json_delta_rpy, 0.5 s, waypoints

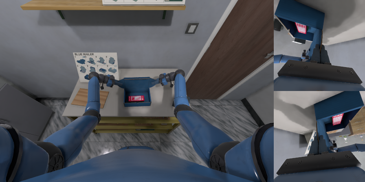R 662 -143 960, 13 80 -58, -99 16 0, 6. L 650 142 959, 19 -78 -59, 97 23 0, 6. Base. Head 0 55. Camera 104 0 1628, 57 0 -82, 0 -100 0

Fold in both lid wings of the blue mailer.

{"right": {"position": {"x": -18.0, "y": 4.0, "z": 0.0}, "rotation": {"roll": -0.5, "pitch": -0.1, "yaw": -19.7}, "grip": 0.00}, "left": {"position": {"x": -18.0, "y": -6.0, "z": 0.0}, "rotation": {"roll": 0.0, "pitch": 0.0, "yaw": 19.5}, "grip": 0.01}, "base": {"forward": 0.1, "left": 0.0, "turn_left": 0.0}, "head": {"pan": 0.1, "tilt": 0.0}}
